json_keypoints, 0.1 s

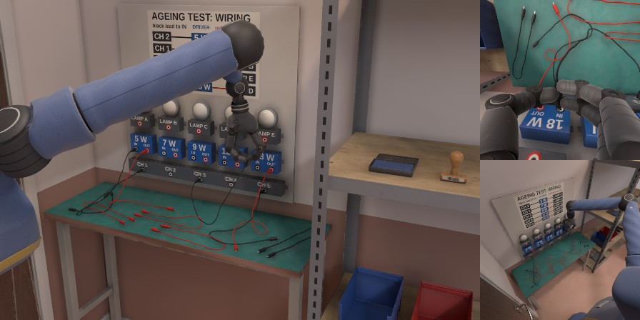R 833 -461 247, 6 -12 -99, 4 99 -12, 0, tips 0 -14 159, 15 4 160, -15 11 161. Base. Camera -707 -1167 817, 86 41 -32, 43 -90 0
{"arm": {"points": [825.0, -446.3, 366.0, 832.3, -470.5, 248.2, 833.1, -450.6, 245.9], "thumb": [0.0, -13.9, 158.9], "index": [15.2, 4.1, 159.6], "middle": [-15.2, 11.4, 160.7]}, "base": [0.0, 0.0, 0.000]}

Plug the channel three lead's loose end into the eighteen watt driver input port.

{"arm": {"points": [842.1, -447.1, 326.7, 850.5, -471.5, 209.1, 851.2, -451.7, 206.7], "thumb": [0.0, -1.4, 151.5], "index": [15.2, -4.6, 154.6], "middle": [-15.2, 0.9, 154.9]}, "base": [0.1, 0.0, 0.000]}
